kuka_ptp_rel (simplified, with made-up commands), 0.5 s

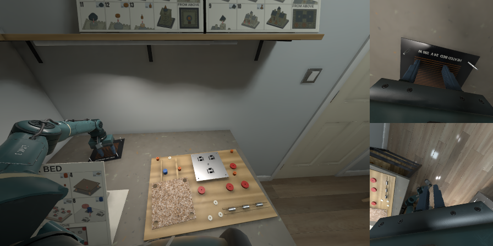R joints 106 103 -90 120 -86 105 -132, 285 -468 283, 0 -1 -100, -50 -86 1, 12. L joints 74 60 -118 38 120 -59 6, 432 632 16, 0 0 -100, -57 82 0, 56. Torso joints 449. Base. Camera 112 29 594, 77 27 -58, 33 -94 0

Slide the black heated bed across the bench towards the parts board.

R: PTP_REL {A1 0.03, A2 -0.07, A3 0.04, A4 0.01, A5 0.04, A6 0.07, A7 0.08}
L: PTP_REL {A1 7.13, A2 7.00, A3 -3.62, A4 22.22, A5 -11.44, A6 4.63, A7 12.93}
L: GRIP(55.7)
